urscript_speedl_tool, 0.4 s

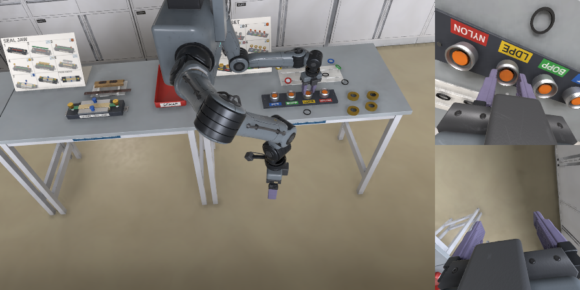R 131 1031 663, 0 100 0, -14 0 -99, 94. L 398 1208 1344, 1 100 8, -97 3 -24, 39. Base. Camera 1265, -5 77 64, 100 6 0

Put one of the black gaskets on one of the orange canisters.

speedl(in_tool([0.000, 0.000, 0.000, 0.00, 0.00, 0.00]), a=5) # right
rq_move(0) # right
speedl(in_tool([-0.072, -0.045, -0.028, -0.03, 0.19, 0.06]), a=5) # left
rq_move(120) # left
set_base([0.000, 0.000, 0.000])
